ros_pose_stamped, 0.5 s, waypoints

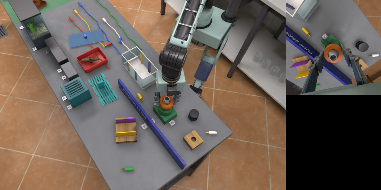R 594 131 121, 0 0 -100, -62 78 0, 56. Base. Camera 1028 313 963, -41 -29 -86, -56 83 -1
pose: {position: {x: 0.5938, y: 0.1309, z: 0.1212}, orientation: {x: 0.329, y: -0.944, z: 0.002, w: 0.001}}
gripper: {position: 0.0563}
base: {forward: 0.0000, left: 0.0000, turn_left: 0.000}

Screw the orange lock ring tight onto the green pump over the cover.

pose: {position: {x: 0.5924, y: 0.1305, z: 0.1201}, orientation: {x: -0.176, y: -0.984, z: 0.001, w: 0.002}}
gripper: {position: 0.0462}
